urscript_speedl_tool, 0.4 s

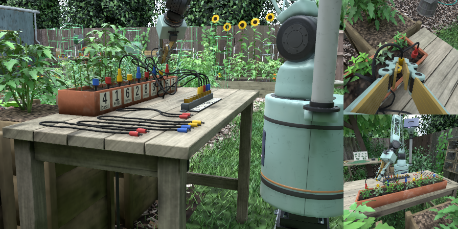R -45 44 1801, -21 71 67, 95 -2 31, 11. Camera 228, 0 18 98, 100 -1 0

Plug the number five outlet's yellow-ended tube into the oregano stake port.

speedl(in_tool([-0.015, -0.007, 0.018, -0.08, 0.02, 0.15]), a=5)
rq_move(255)
